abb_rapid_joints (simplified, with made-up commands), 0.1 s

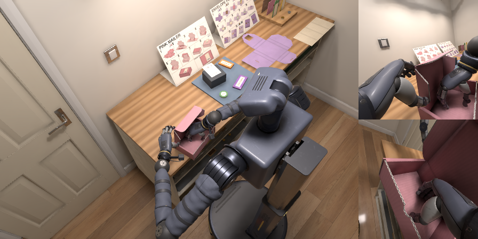R joints 40 27 -77 107 24 -60 35, 427 23 837, 1 0 -100, 71 71 0, 51, tips 14 14 124, 21 79 125, 4 80 125, -13 80 122, -28 82 109. L joints 4 57 -32 115 121 -13 -48, 460 137 973, 23 -70 -67, -73 33 -60, 72, tips 14 -3 124, 21 -90 126, 4 -90 125, -13 -90 122, -28 -92 108. Torso joints 768. Base. Camera -182 535 2184, 48 -33 -82, -68 -73 -11
T_ROB_R: MoveAbsJ [40.2,26.9,-77.3,107.4,24.0,-59.5,35.4], v10, fine, tool0;
T_ROB_R: g_MoveTo 50.7;
T_ROB_R: Set_thumb [14.0,13.9,124.3];
T_ROB_R: Set_index [20.9,79.3,125.1];
T_ROB_R: Set_middle [4.2,80.0,124.8];
T_ROB_R: Set_ring [-12.5,80.1,121.7];
T_ROB_R: Set_little [-27.6,81.8,109.3];
T_ROB_L: MoveAbsJ [4.0,57.1,-31.7,115.4,121.0,-12.7,-47.7], v10, fine, tool0;
T_ROB_L: g_MoveTo 72.0;
T_ROB_L: Set_thumb [13.7,-3.4,124.2];
T_ROB_L: Set_index [20.9,-90.4,125.6];
T_ROB_L: Set_middle [3.9,-90.5,125.0];
T_ROB_L: Set_ring [-12.5,-90.4,121.7];
T_ROB_L: Set_little [-27.6,-92.1,108.2];
Set_torso [768.4];
Set_base [0.0,0.0,0.0];

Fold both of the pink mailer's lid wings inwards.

T_ROB_R: MoveAbsJ [39.1,27.2,-77.6,106.6,22.5,-57.7,35.8], v80, fine, tool0;
T_ROB_R: g_MoveTo 49.3;
T_ROB_R: Set_thumb [18.0,15.9,125.3];
T_ROB_R: Set_index [20.8,78.9,125.1];
T_ROB_R: Set_middle [3.7,80.1,124.8];
T_ROB_R: Set_ring [-12.6,80.3,121.6];
T_ROB_L: MoveAbsJ [5.2,56.0,-34.5,115.2,122.0,-8.9,-43.1], v150, fine, tool0;
T_ROB_L: g_MoveTo 72.9;
T_ROB_L: Set_thumb [17.5,-2.6,124.3];
T_ROB_L: Set_index [21.0,-90.6,125.6];
T_ROB_L: Set_ring [-12.5,-90.6,121.7];
T_ROB_L: Set_little [-27.6,-92.2,108.2];
Set_base [-0.1,0.0,0.0];
